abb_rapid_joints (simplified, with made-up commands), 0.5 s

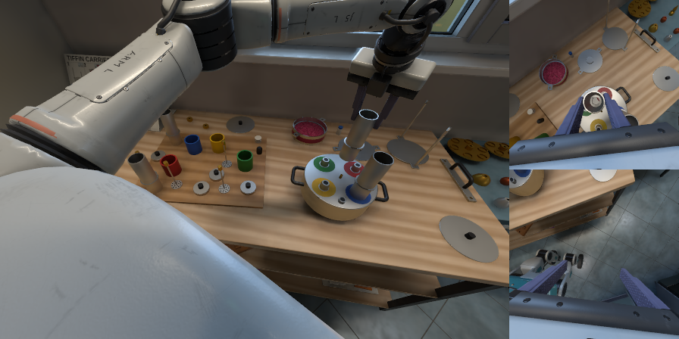R joints 18 108 8 132 -59 97 -138, 269 -349 305, 0 0 -100, 0 -100 0, 128. L joints 104 13 -96 64 -93 79 48, 648 62 274, 38 -3 -93, -8 -100 0, 47. Torso joints 372. Base. Head 36 49. Camera 133 46 558, 53 39 -75, 59 -81 0
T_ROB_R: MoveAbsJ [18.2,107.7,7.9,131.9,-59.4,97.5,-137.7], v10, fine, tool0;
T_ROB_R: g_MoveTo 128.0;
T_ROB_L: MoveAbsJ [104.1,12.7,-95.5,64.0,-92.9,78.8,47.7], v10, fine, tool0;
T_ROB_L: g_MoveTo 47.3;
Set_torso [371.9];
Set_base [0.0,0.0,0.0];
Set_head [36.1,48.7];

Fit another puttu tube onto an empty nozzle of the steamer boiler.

T_ROB_L: MoveAbsJ [102.8,6.5,-95.6,55.9,-93.0,78.1,46.0], v80, fine, tool0;
T_ROB_L: g_MoveTo 37.2;
Set_head [36.0,48.7];
